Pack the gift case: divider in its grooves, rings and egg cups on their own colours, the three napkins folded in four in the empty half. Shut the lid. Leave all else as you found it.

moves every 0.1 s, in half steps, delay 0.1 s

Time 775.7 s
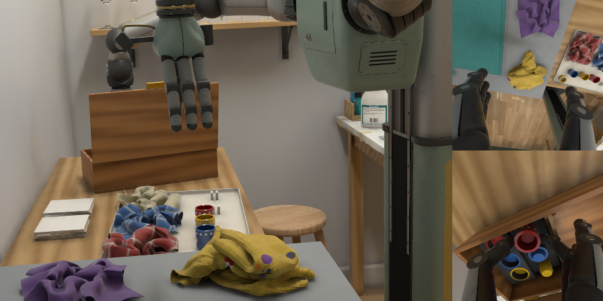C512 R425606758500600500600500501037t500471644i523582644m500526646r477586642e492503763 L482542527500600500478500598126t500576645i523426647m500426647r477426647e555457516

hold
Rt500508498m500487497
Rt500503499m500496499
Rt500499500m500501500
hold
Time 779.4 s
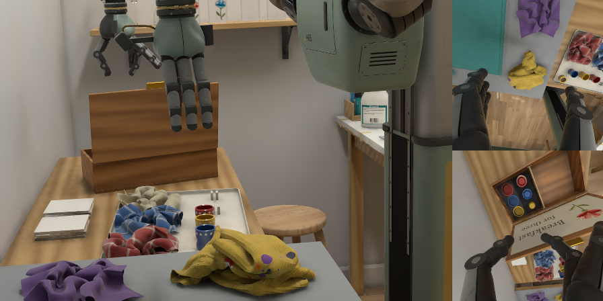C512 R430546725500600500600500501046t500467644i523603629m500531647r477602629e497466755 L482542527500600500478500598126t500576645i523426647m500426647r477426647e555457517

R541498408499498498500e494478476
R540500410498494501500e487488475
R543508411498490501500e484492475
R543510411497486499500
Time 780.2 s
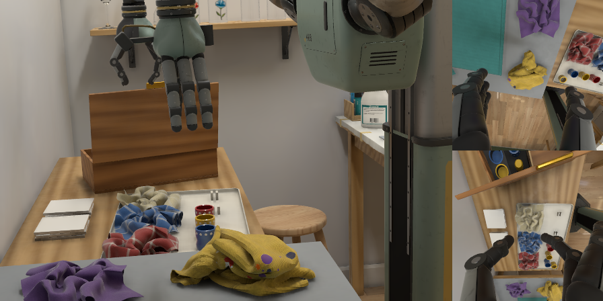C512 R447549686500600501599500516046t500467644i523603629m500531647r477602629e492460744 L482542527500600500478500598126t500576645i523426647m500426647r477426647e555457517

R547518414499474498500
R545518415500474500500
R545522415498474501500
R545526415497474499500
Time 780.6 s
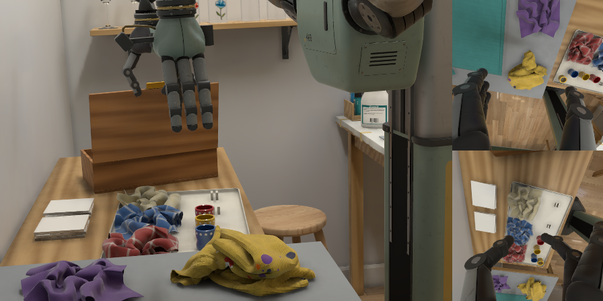C512 R457553667500600501593500536046t500467644i523603629m500531647r477602629e486458732 L482542527500600500478500598126t500576645i523426647m500426647r477426647e555457517

R544528417499474498500
R545530419500474500500
R546534421498476501500
R546534421498476501500
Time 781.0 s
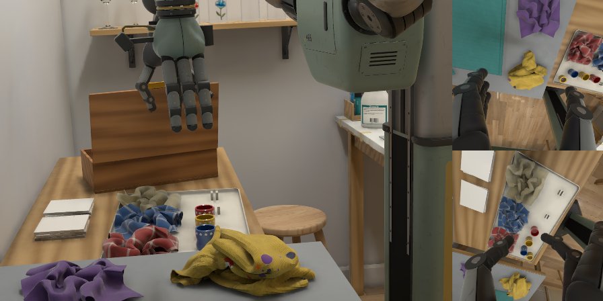C512 R466559649500600501584499554046t500467644i523603629m500531647r477602629e480459716 L482542527500600500478500598126t500576645i523426647m500426647r477426647e555457517

R546534421497476499500
R544534422500478500500
R546536421500476500500
R547536418498476501500
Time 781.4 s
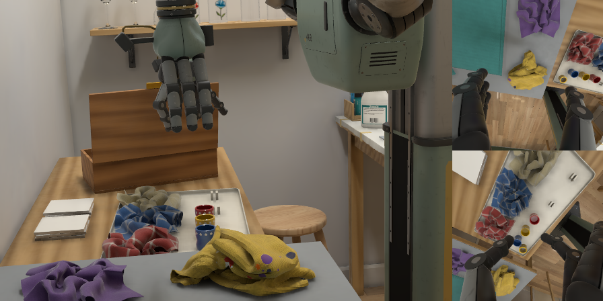C512 R476567631500600501574500567046t500467644i523603629m500531647r477602629e476462698 L482542526500600500478500598126t500576645i523426647m500426647r477426647e555457517

R546534421498476501500e505520411
R547536423500476500500e511518410
R547536423499476498500
R546536421497476499500
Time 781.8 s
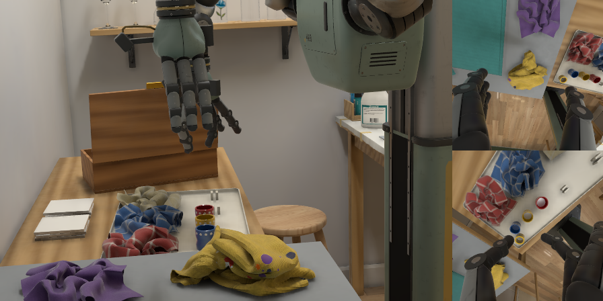C512 R486575613500600501560499580046t500467644i523603629m500531647r477602629e477467678 L482542526500600500478500598126t500576645i523426647m500426647r477426647e555457517

R542536425498478501500
R539542434498480501500
R532550446498484501500
R527556461498490501500
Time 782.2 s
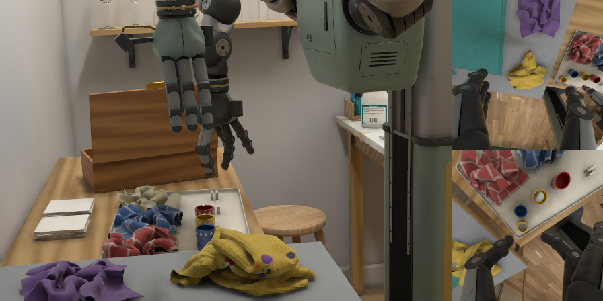C512 R495584596500600500546499589046t500467644i523603629m500531647r477602629e482473660 L482542526500600500478500598126t500576645i523426647m500426647r477426647e555457517

R520564473
R512568484498498501500e498564471
R509564491e494566480
R508556494e496564484
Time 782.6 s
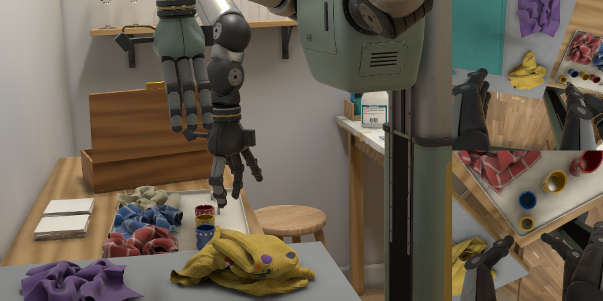C512 R499597589500600500541500591046t500467644i523603629m500531647r477602629e484484651 L482542526500600500478500598126t500576645i523426647m500426647r477426647e555457517

R507538496e497550490
R504522500e496532497
R503508501e499516498
R501502502500500500500
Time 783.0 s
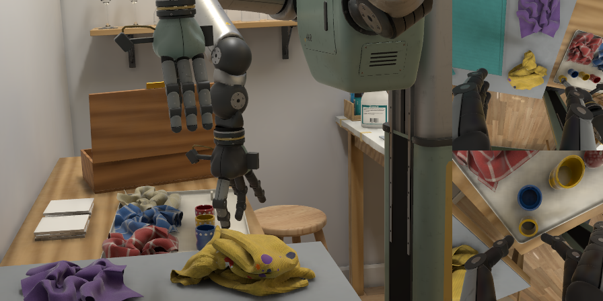C512 R500607588500600500541500591046t500467644i523603629m500531647r477602629e483495649 L482542526500600500478500598126t500576645i523426647m500426647r477426647e555457517

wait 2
R502498504
hold
R501500502t500496501m500504500
R501504502
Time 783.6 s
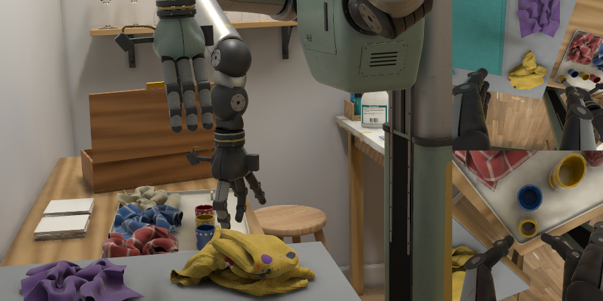C512 R500607588500600500541500591046t500467645i523603629m500531647r477602629e483495649 L482542526500600500478500598126t500576645i523426647m500426647r477426647e555457517

R502510504t500497500
R500516504e499522498
R500520504e495534503
R500524504e495534503
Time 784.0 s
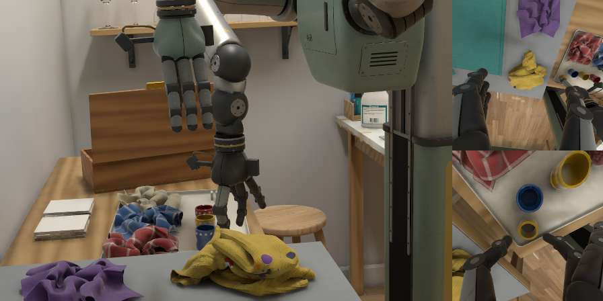C512 R500610588500600500541500591052t500464645i523603629m500534647r477602629e482498649 L482542526500600500478500598126t500576645i523426647m500426647r477426647e555457517

R502526504e497530499
R502524504e499530498
R501520502e500530500
R501516502e500526500
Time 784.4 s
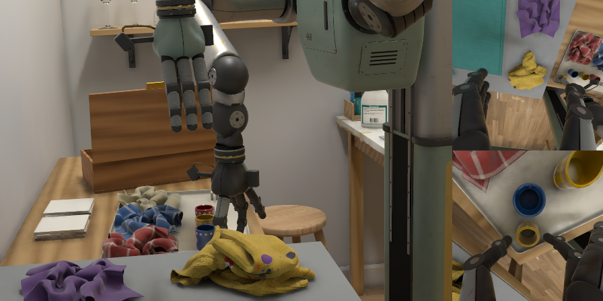C512 R500616589500600500541500591052t500464645i523603629m500534647r477602629e482504649 L482542526500600500478500598126t500576645i523426647m500426647r477426647e555456517

R501512502e500522500
R501506502
hold
R504500503
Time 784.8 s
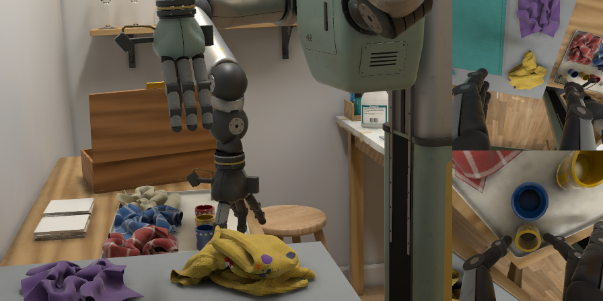C512 R500618588500600500541500591052t500464645i523603629m500534647r477602629e481509650 L482542526500600500478500598126t500576645i523426647m500426647r477426647e555457517

hold
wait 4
R500498504
hold
hold
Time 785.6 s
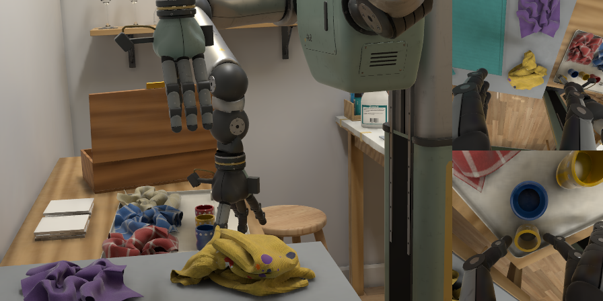C512 R500619589500600500541500591052t500464645i523603629m500534647r477602629e481509650 L482542526500600500478500598126t500576645i523426647m500426647r477426647e555457517

R502500504
hold
Rt500502500m500498500
Rt500505500m500495500
hold
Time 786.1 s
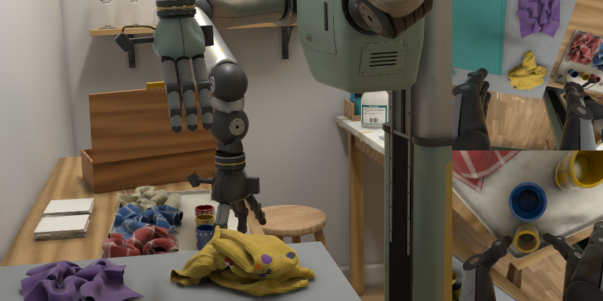C512 R500619589500600500541500591052t500464645i523603629m500534647r477602629e481509650 L482542526500600500478500598126t500576645i523426647m500426647r477426647e555457517

Rt500505500m500495500
Rt500505500m500495500
Rt500505500m500495500
Rt500500501m500498500
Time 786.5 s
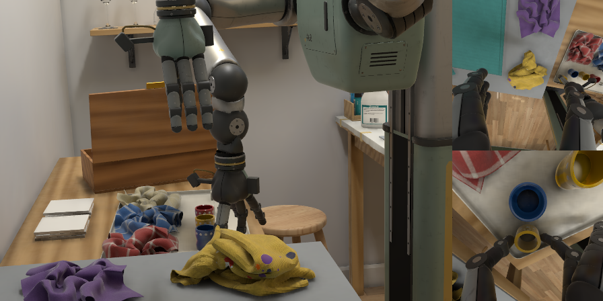C512 R500619589500600500541500591041t500469645i523603629m500528647r477602629e481509650 L482542526500600500478500598126t500576645i523426647m500426647r477426647e555457517

Rt500503499i500499501m500493498r500499501
Rt500508498i500495504m500487496r500494505
Rt500511497i500494505m500483495
Rt500511497i500494505r500494505
Rt500512497i500494505m500484495r500494505
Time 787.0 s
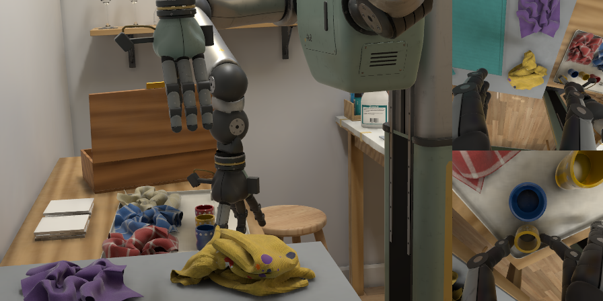C512 R500619589500600500541500591038t500470645i523599632m500526646r477598633e481509650 L482542526500600500478500598126t500576645i523426647m500426647r477426647e555457517

Ri500494505r500493505
Ri500493505r500493505
Ri500494504r500493504
Rr500493504
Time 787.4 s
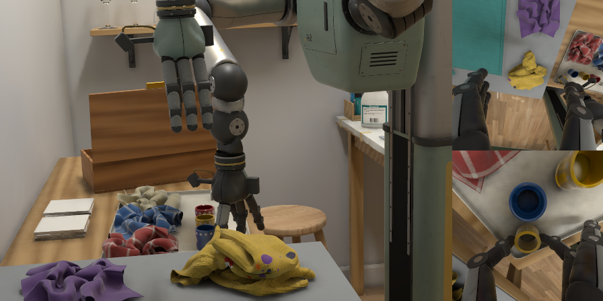C512 R500619589500600500541500591038t500471645i523592638m500526646r477591638e481509650 L482542526500600500478500598126t500576645i523426647m500426647r477426647e555457517

Ri500496502r500494504
R501496502i500496502r500494503
R501492502i500496502
R501486502i500495502r500498501
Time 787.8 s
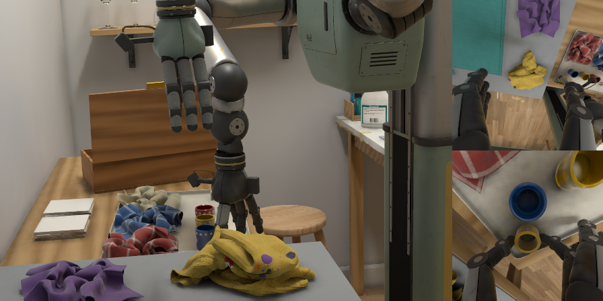C512 R500619589500600500541500591038t500471645i523586641m500526646r477584643e481509650 L482542526500600500478500598126t500576645i523426647m500426647r477426647e555457517

R502476504i500495502r500497501
R502464504
R498446505i500496502
R495430507
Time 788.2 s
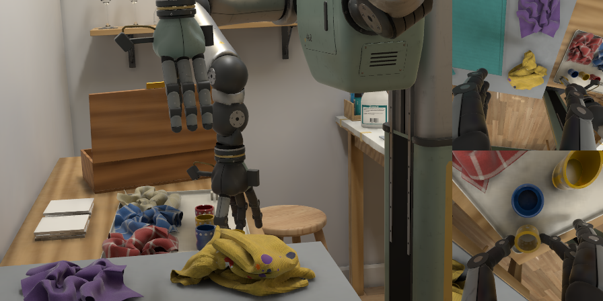C512 R500614589500600500541500591038t500471645i523581644m500526646r477579644e481506651 L482542526500600500478500598126t500576645i523426647m500426647r477426647e555457517

R490420515
R487416523500502500500
R480420535500504500500
R473428551502504499500e484432551
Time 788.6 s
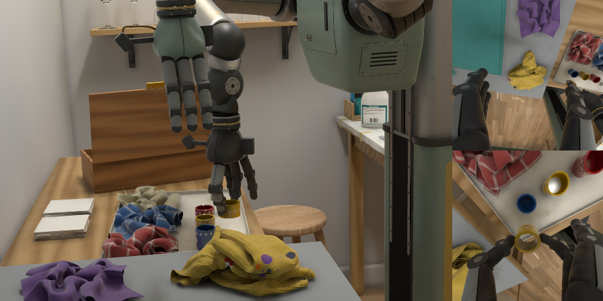C512 R498597592500600499542501591038t500471645i523578645m500526646r477579645e478495656 L482542526500600500478500598126t500576645i523426647m500426647r477426647e555457517

R467440565502506499500e485434560
R462448577500508500500e480450577
R460456583500508500500e478466587
R458456586500508500500
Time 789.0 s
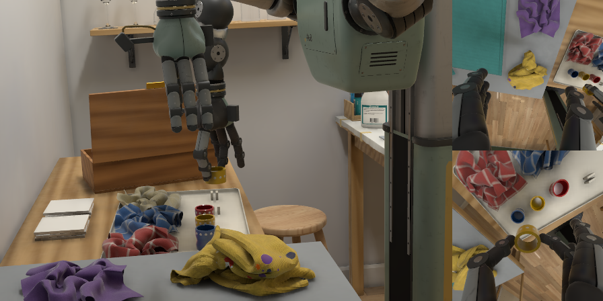C512 R491584604500600500546500589038t500471645i523578645m500526646r477579645e474483670 L482542526500600500478500598126t500576645i523426647m500426647r477426647e555457517

R458456586502510499500
R459456584502510499500e499458587
R460456583500508500500e510446583
R460456583500508500500e512458586
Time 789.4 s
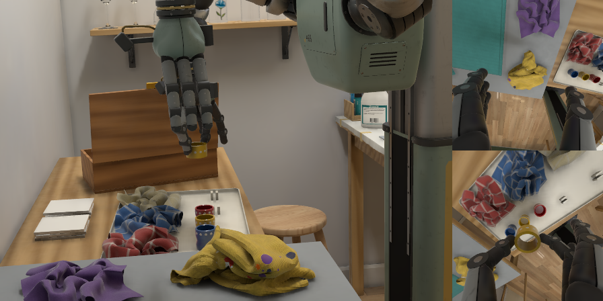C512 R481575623500600500552500585038t500471645i523578645m500526646r477579645e471475691 L481542527500600500478500598126t500576645i523426647m500426647r477426647e555457517

R458454586500508500500e512472591
R458456586502510499500e515480587
R458456586502510499500e521478582
R459458584500508500500e533466573
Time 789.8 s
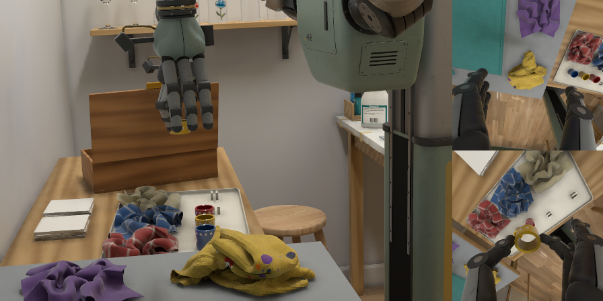C512 R472565641500600500557500582038t500471645i523578645m500526646r477579645e474468711 L482542526500600500478500598126t500576645i523426647m500426647r477426647e555457516

R459456584500508500500e538466570
R461460584501508502500e534482568
R459464588501508502500e531494565
R455468590502510499500e529498562
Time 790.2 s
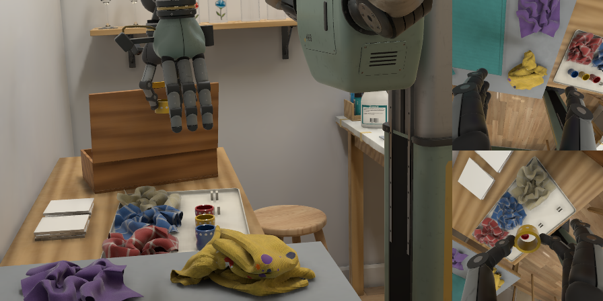C512 R463557658500600499562500578038t500471645i523578645m500526646r477579645e482462727 L482542526500600500478500598126t500576645i523426647m500426647r477426647e555457516

R456474592502510499500e529498555
R458478591500508500500e534490546
R457478589501508502500e532488539
R457476589501508502500e527496533
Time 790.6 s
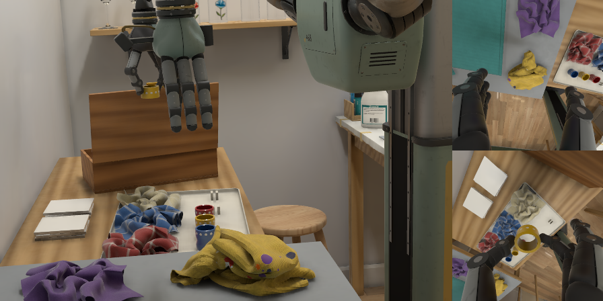C512 R453551678500600499567500574038t500471645i523578645m500526646r477579645e489461741 L481542527500600500478500598126t500576645i523426647m500426647r477426647e555457517

R457478589502508499500
R456480592502508499500
R458482591501508502500
R459486592
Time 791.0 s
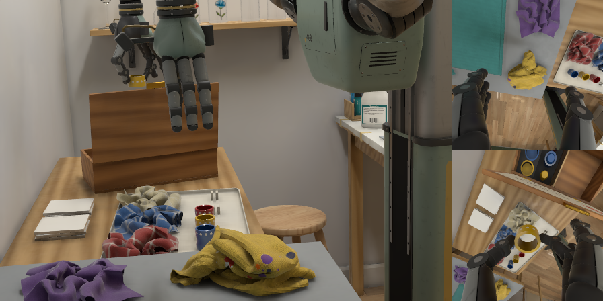C512 R443547697501600499572500570038t500471645i523578645m500526646r477579645e495461749 L482542527500600500478500598126t500576645i523426647m500426647r477426647e555457517

R462490593e509504513
R463496592503502501500e505504509
R467506583e499510507
R474520575e498514508
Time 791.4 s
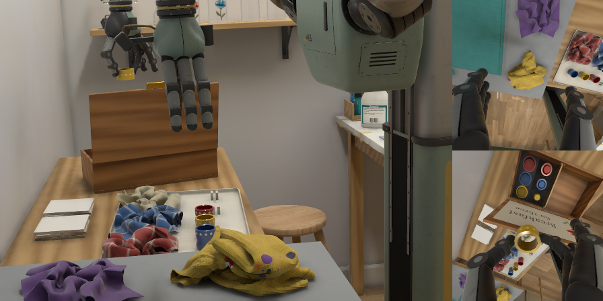C512 R434545717500600500573500568038t500471645i523578645m500526646r477579645e498463754 L482542527500600500478500598126t500576645i523426647m500426647r477426647e555457517

R486542558e494528514
R498560539e493538520
R511580524
R516590512
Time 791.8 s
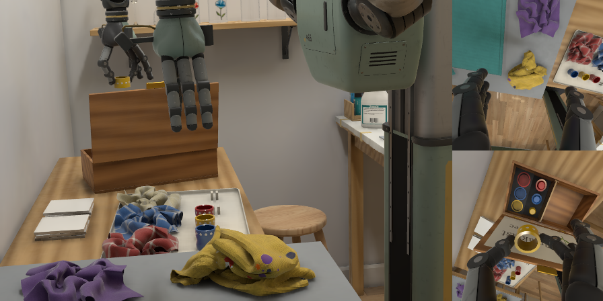C512 R430554730500600500574500568038t500471645i523578645m500526646r477579645e498469757 L482542527500600500478500598126t500576645i523426647m500426647r477426647e555457517

R519594506
R518592504e492558518
R515588503e491564516
R511584503e491562514
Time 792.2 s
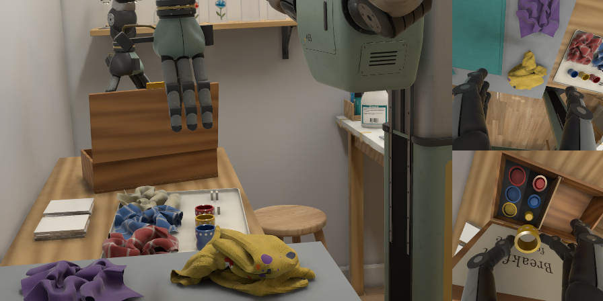C512 R433574732500600500574500568038t500471645i523578645m500526646r477579645e497480762 L482542527500600500478500598126t500576645i523426647m500426647r477426647e555457517

R505572502e489550506
R503566501e486544499
R502558499
R504550500
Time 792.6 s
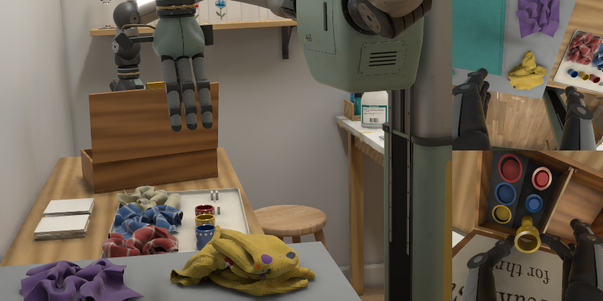C512 R434591733500600500574500568038t500471645i523578645m500526646r477579645e495491764 L482542527500600500478500598126t500576645i523426647m500426647r477426647e555457517

R502534499e491524496
R502520499e495520498
R502508499
hold
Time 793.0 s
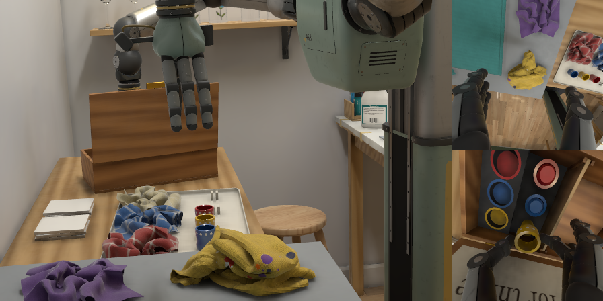C512 R434600733500600500574500568038t500471645i523578645m500526646r477579645e494496764 L482542527500600500478500598126t500576645i523426647m500426647r477426647e555457516

hold
hold
R503496501
hold
R504496498
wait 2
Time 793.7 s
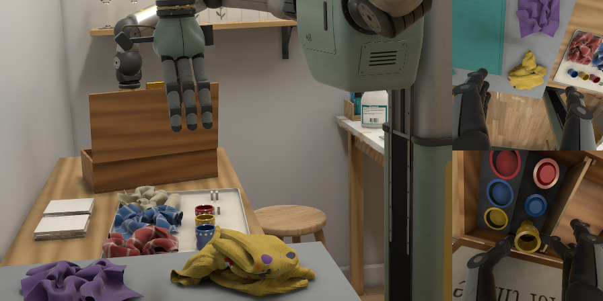C512 R434600733500600500574500568038t500471645i523578645m500526646r477579645e494496764 L482542527500600500478500598126t500576645i523426647m500426647r477426647e555457516

hold
R502500499
R502502499
R502504499
R500506500
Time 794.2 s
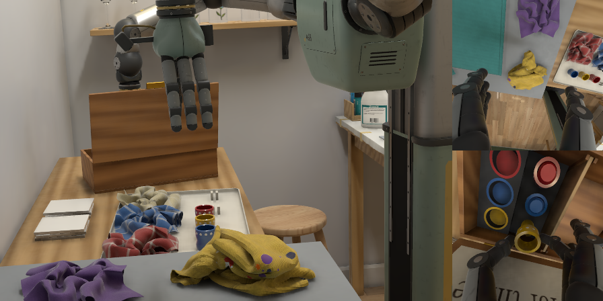C512 R434600732500600500574500568038t500471645i523578645m500526646r477579645e494496764 L482542527500600500478500598126t500576645i523426647m500426647r477426647e555457516

R500510500
R503514501
R503514501
R502514499
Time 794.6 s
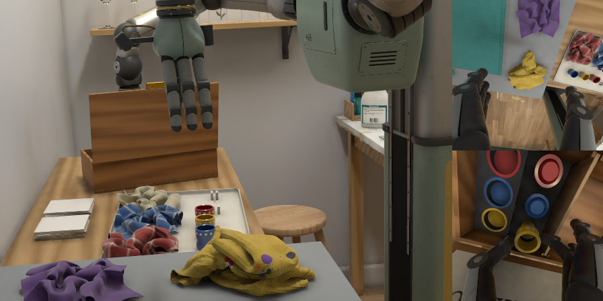C512 R434603733500600500574500568038t500471645i523578645m500526646r477579645e493497764 L482542527500600500478500598126t500576645i523426647m500426647r477426647e555457516

R502510499m500484496r500499500e497516499
R503508501e496516497
R503506501e496512497
R502504499
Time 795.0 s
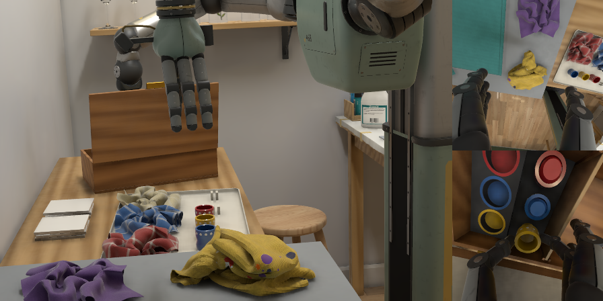C512 R434606733500600500574500568038t500471645i523578645m500527646r477577645e493500764 L482542527500600500478500598126t500576645i523426647m500426647r477426647e555457517

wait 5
R502498499
hold
hold
Rt500506498m500492498
Rt500501500m500499500
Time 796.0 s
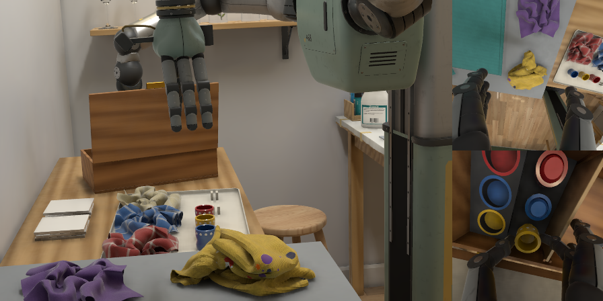C512 R434606732500600500574500568038t500471645i523578645m500527646r477577645e493501764 L482542527500600500478500598126t500576645i523426647m500426647r477426647e555457517

Rt500499500m500501500
Rt500499500
Rt500499500m500500499
Rt500498500i500502499m500501500r500502499
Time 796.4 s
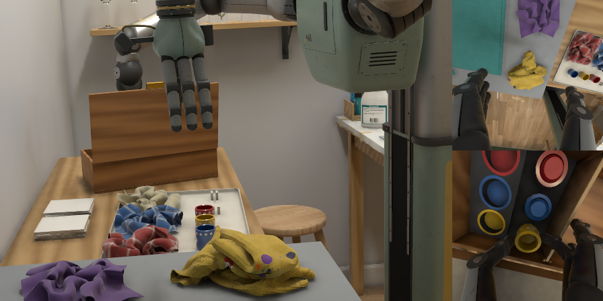C512 R434606732500600500574500568042t500470645i523578645m500529647r477577645e493501764 L482542527500600500478500598126t500576645i523426647m500426647r477426647e555457517

Rt500497500m500502500
hold
Rt500499500i500511494r500510495
Ri500516491r500516491
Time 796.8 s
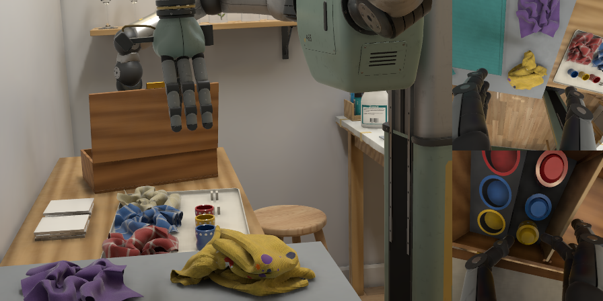C512 R434606732500600500574500568045t500467645i523579644m500530647r477579644e493501764 L482542527500600500478500598126t500576645i523426647m500426647r477426647e555457517

Ri500516490
Ri500513491r500514490
Ri500509493r500510493
Ri500506495
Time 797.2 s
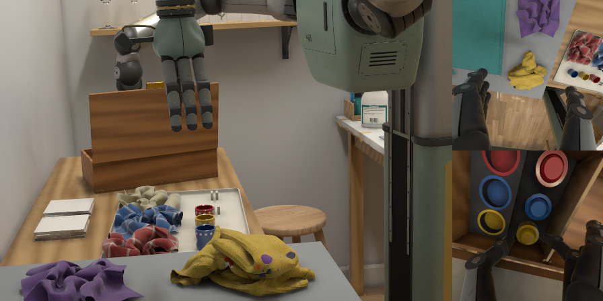C512 R434606732500600500574500568045t500467645i523598633m500531647r477596634e493501764 L482542527500600500478500598126t500576645i523426647m500426647r477426647e555457517

Rr500504497
R502496499i500502498
R502490499
R503478501
